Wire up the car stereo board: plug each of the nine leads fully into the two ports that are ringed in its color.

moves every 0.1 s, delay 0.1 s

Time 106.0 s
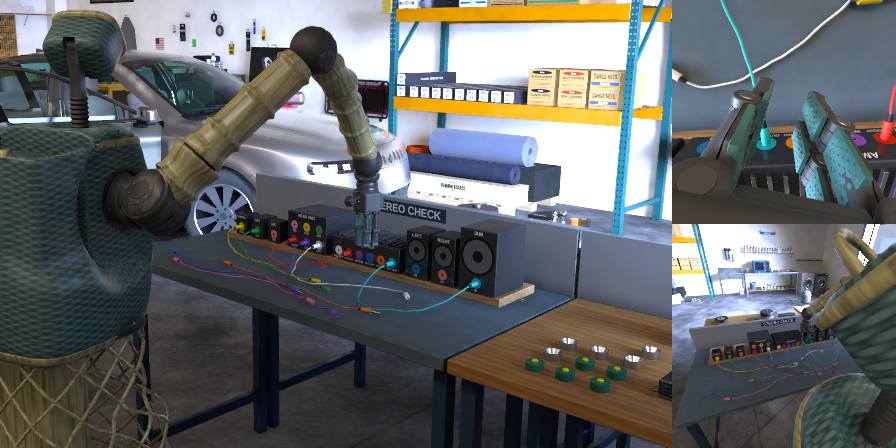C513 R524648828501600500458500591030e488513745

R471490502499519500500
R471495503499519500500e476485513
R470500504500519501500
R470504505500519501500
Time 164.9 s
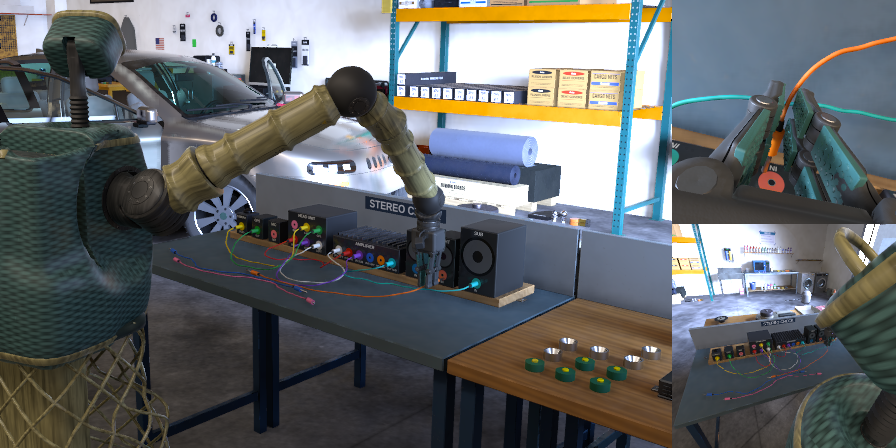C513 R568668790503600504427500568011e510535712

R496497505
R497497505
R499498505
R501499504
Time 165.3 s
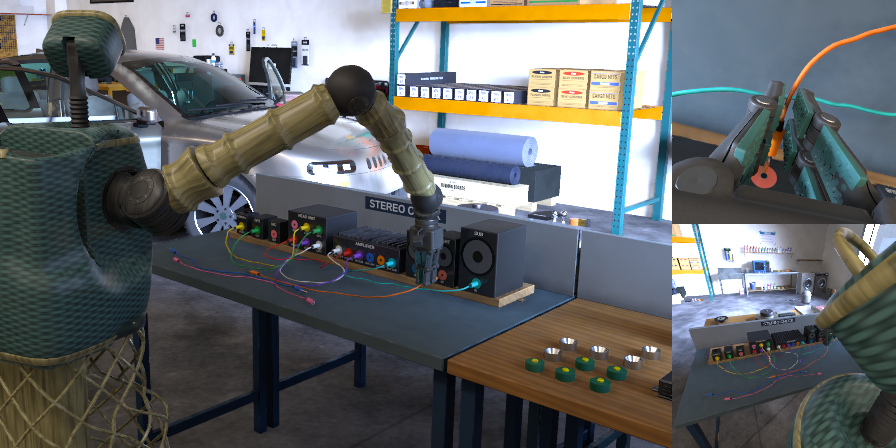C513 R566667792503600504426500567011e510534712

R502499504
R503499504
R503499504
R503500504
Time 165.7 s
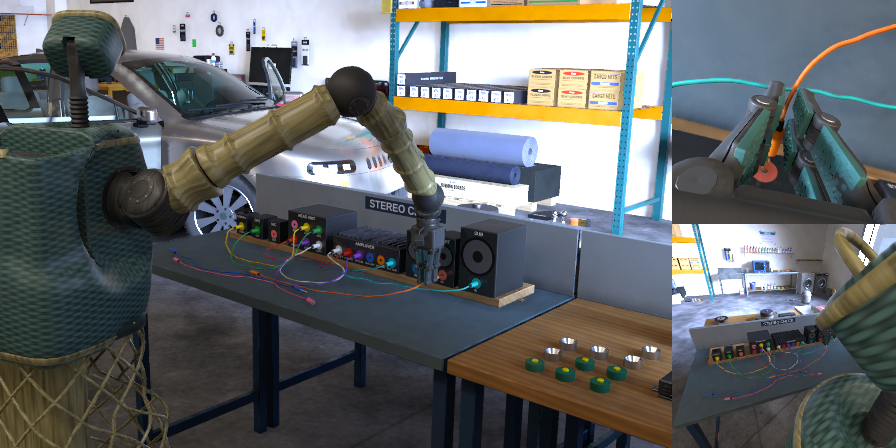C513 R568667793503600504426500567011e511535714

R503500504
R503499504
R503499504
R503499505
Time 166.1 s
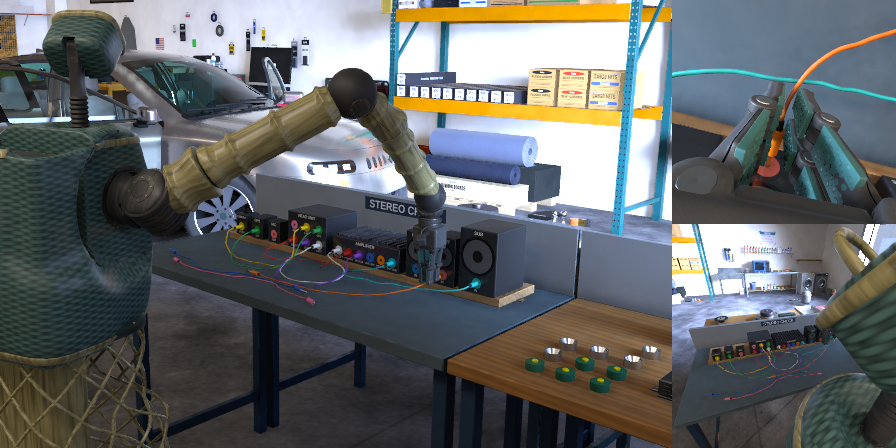C513 R569667795503600504426500567011e511536715

R503500505500500499500
R503500505
R503499505501499499500
R504500505502499498500
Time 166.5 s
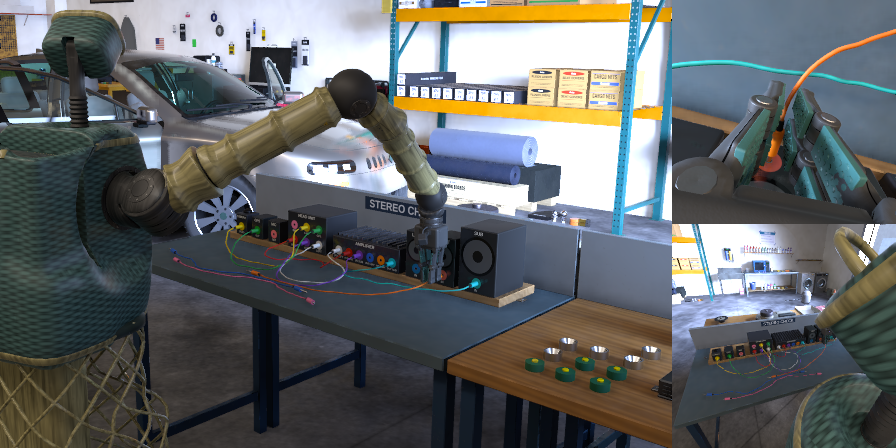C513 R570667796504600504426500567011e511537717

R506500506503500498500
R507500508503500497500
R508500509
R507500508
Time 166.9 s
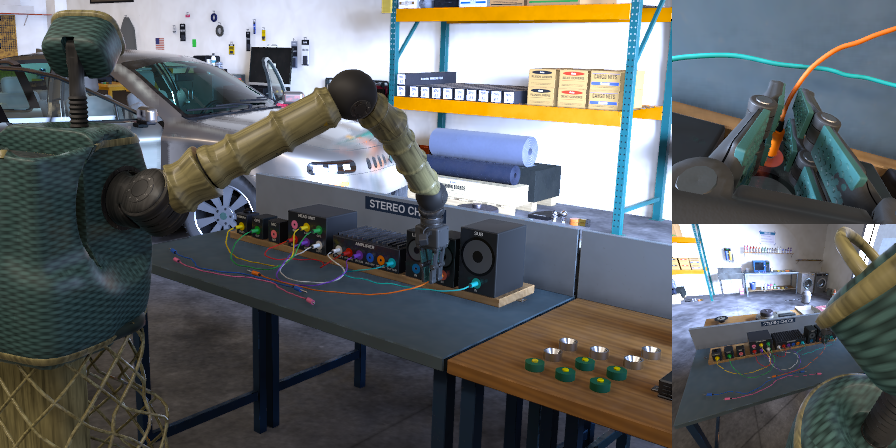C513 R572667798505600505426500567011e512537718

R506500507
R507500508
R508500509
R510500511
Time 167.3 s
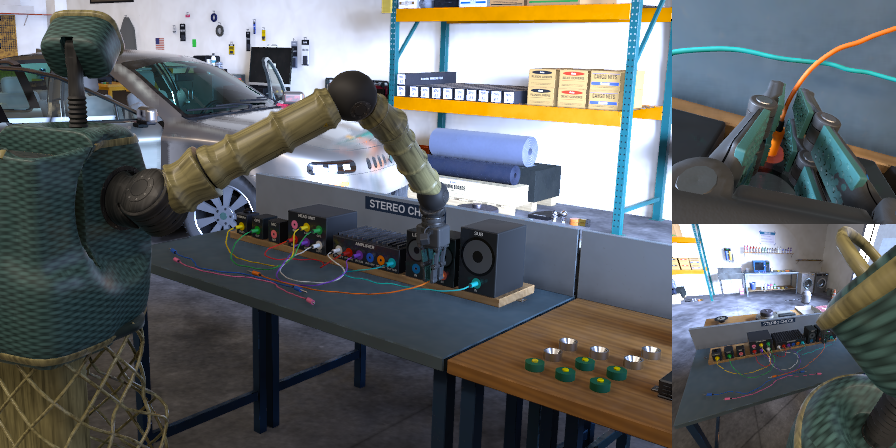C513 R572667798504600505426500567011e512538719

R511500513
R501502502500500500500
hold
hold
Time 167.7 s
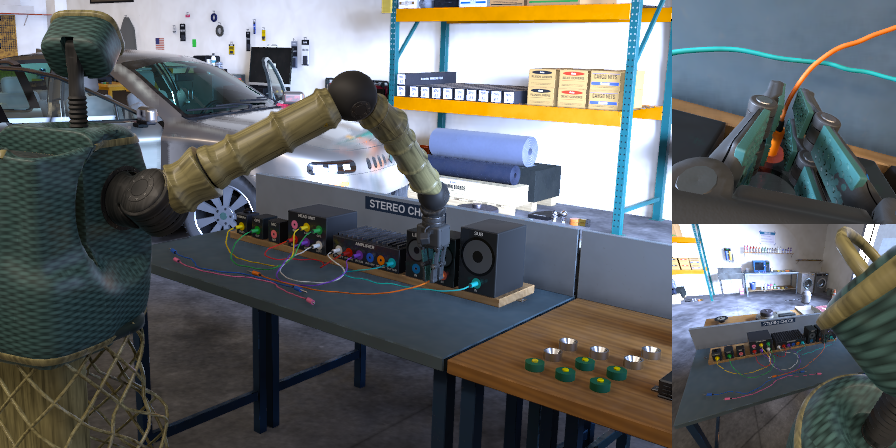C513 R572667798504600504426500568011e512538719

hold
R502502502
hold
R501502501
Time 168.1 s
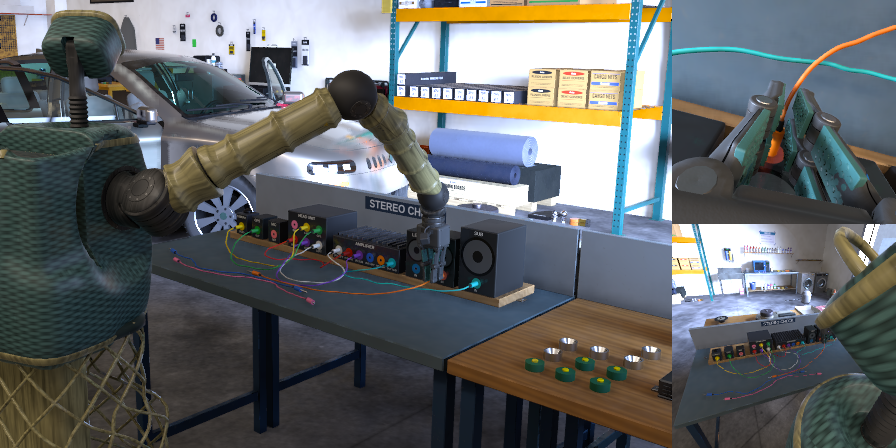C513 R572667798504600504426500568011e512538719

R500502500
R499502499
hold
hold
R499499500
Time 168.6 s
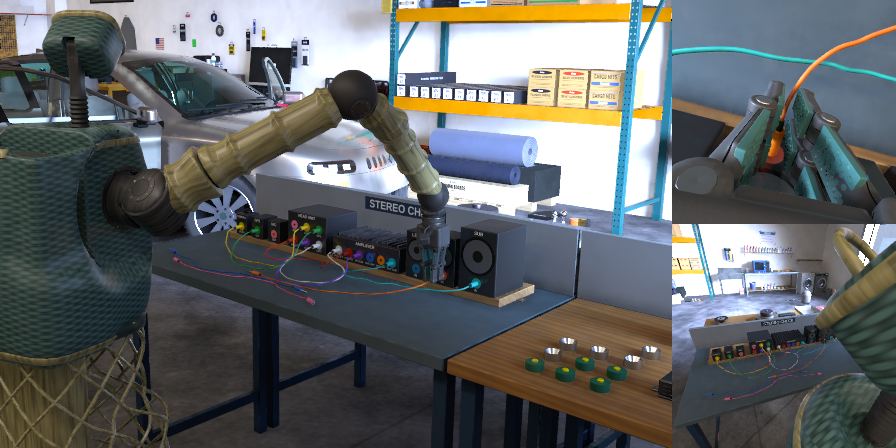C513 R572667798504600505426500568011e512537719

hold
hold
hold
R499499500
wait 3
R499499500500500500519
hold
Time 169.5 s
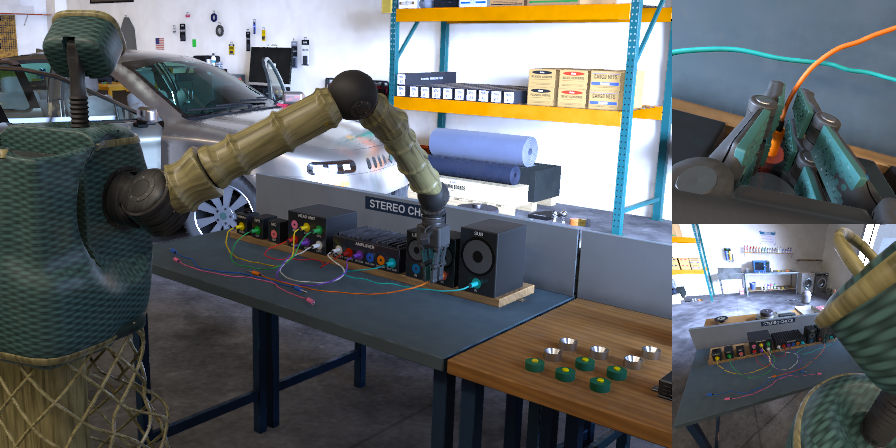C513 R572667798504600505426500567011e512537719

hold
hold
R499499500
R496497498
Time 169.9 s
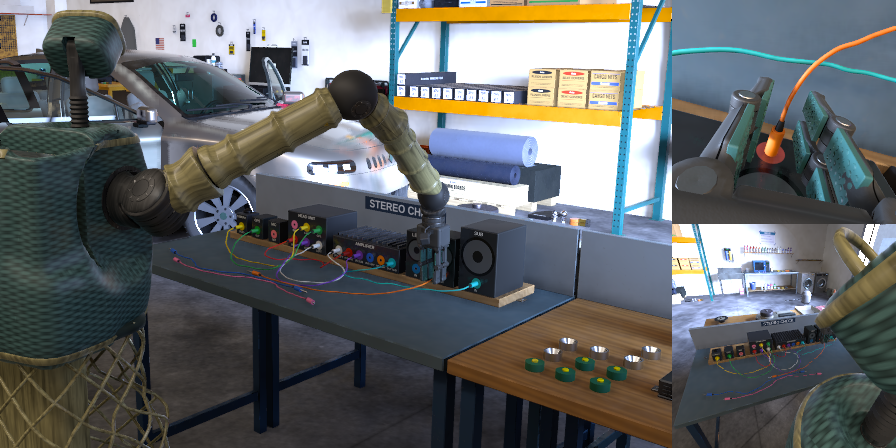C513 R572667798504600505426500567030e512537719

R492495496
R484489497500497500500
R474483500500493500500
R462483505499488500500
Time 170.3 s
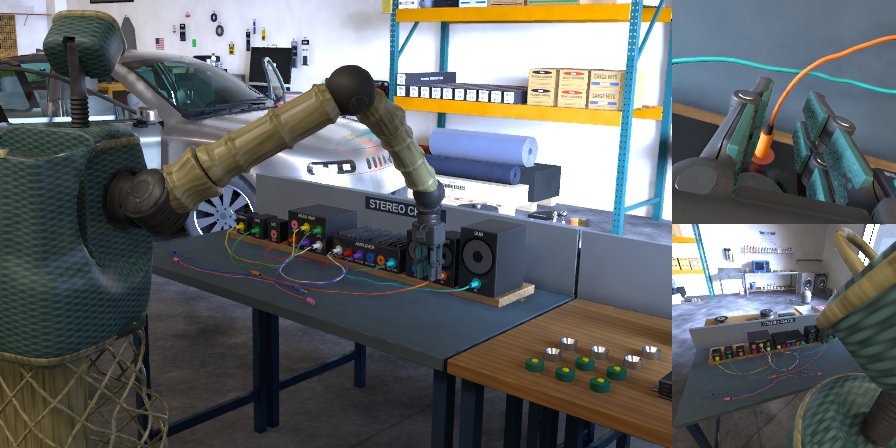C513 R567664797504600505424500565030e510534717

R453487511499484500500e489483496
R450492516499483501500e492487499
R449496518499483501500e493489505
R450499520499482501500e493491510
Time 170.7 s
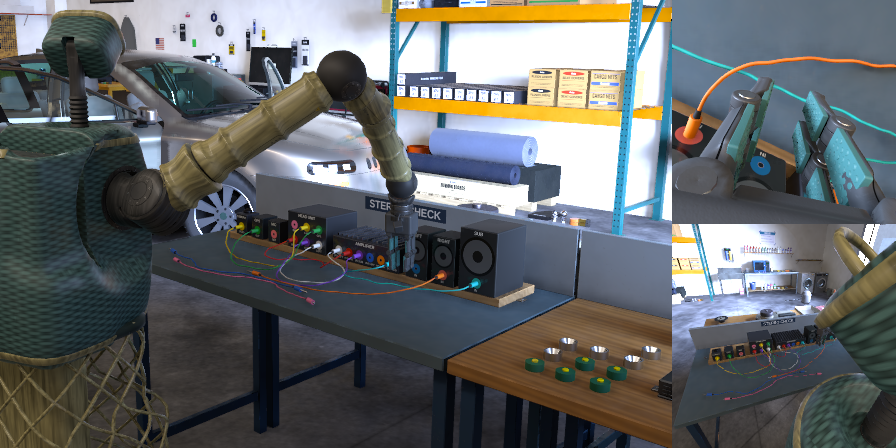C513 R547659802503600504411500546030e505526715

R449500521500482501500e493493513
R449500522500483501500e494493515
R449501521499482501500e494494518
R450502521499482501500e494495519
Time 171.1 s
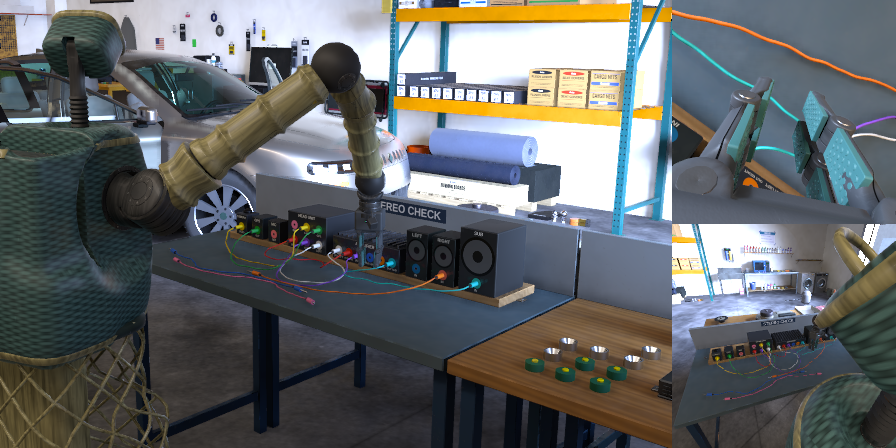C513 R525659811501600504402500520030e502522721

R450501522500483501500e493496520
R450500522500483501500e493495521
R450500521499482500500e493496523
R450501521499482500500
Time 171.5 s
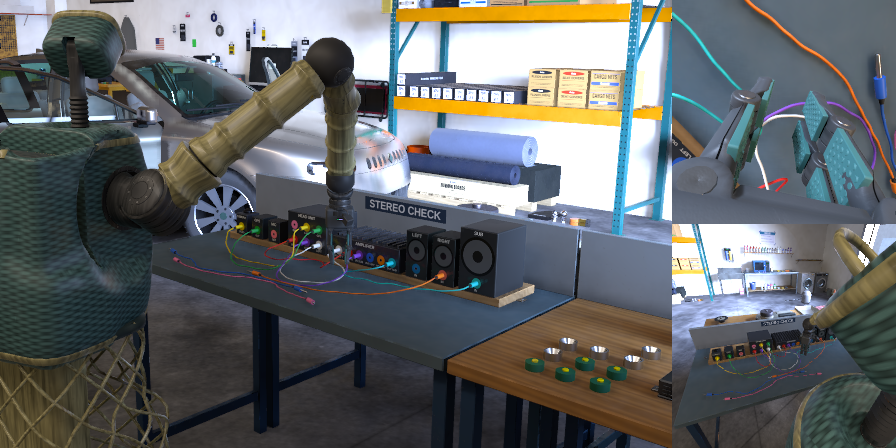C513 R503660820500600503400500493030e498519731

R450502521500483501500
R450502521500483501500e490498527
R450502521500482500500e490500528
R451503521500482500500
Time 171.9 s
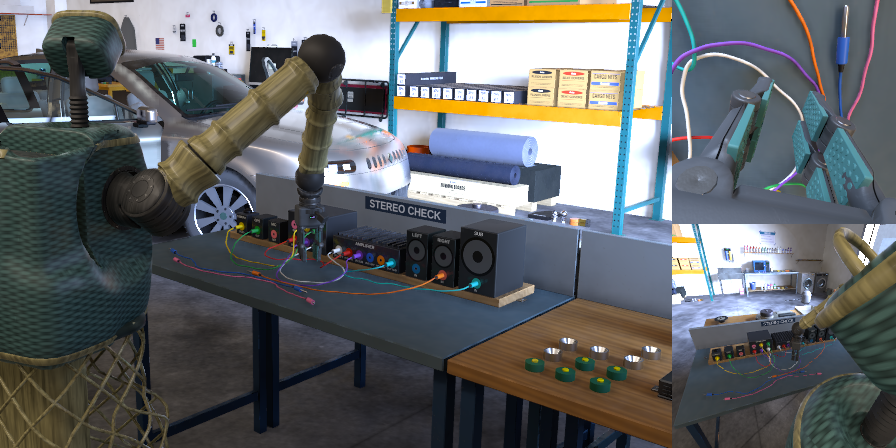C513 R481661829500600502406500467030e493517744

R451505520499483501500
R451509520499483501500
R453513520500483500500e487507538
R460517518500484500500e489510535
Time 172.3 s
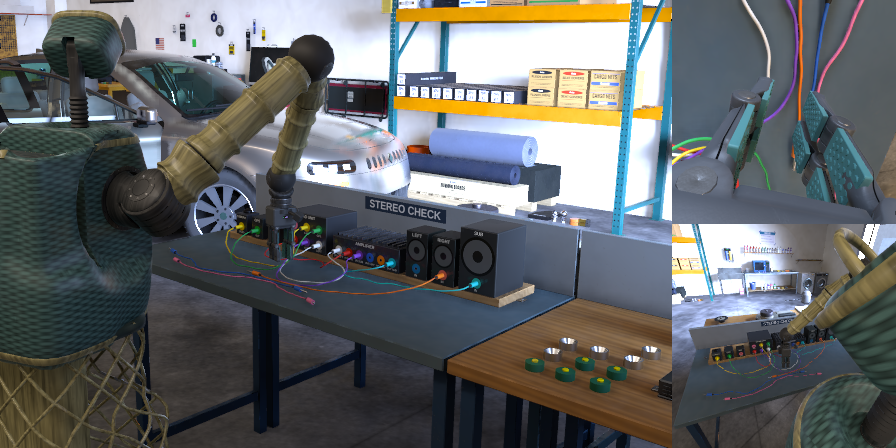C513 R459664838500600500418500443030e486518759

R469519514500487500500e490512532
R479517509500491500500e493510523
R488512505500494501500e497507514
R495506501e500504506
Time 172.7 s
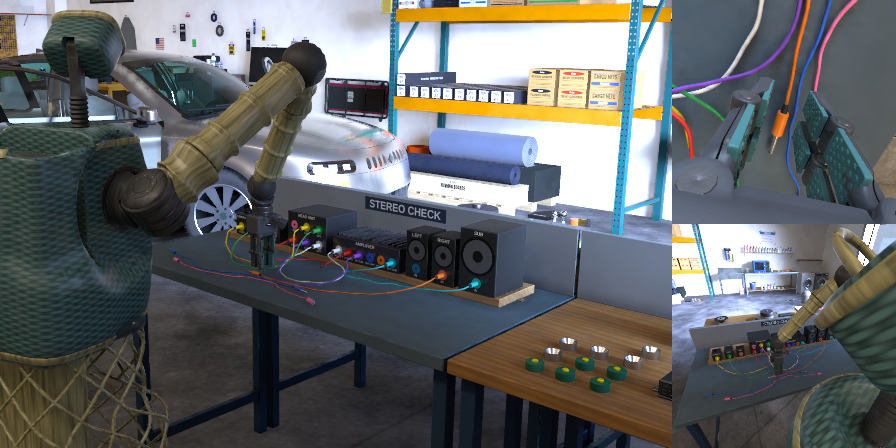C513 R447671844501600499429500429030e482522773

Re501501500
R500500500501500500500
R500500500
hold
